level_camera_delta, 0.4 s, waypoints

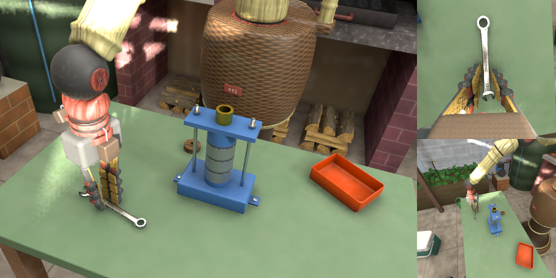R -175 528 467, 1 100 1, -55 1 -84, 22. Camera 547, 4 62 79, 100 -6 0

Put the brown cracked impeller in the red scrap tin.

R504482504500500500533
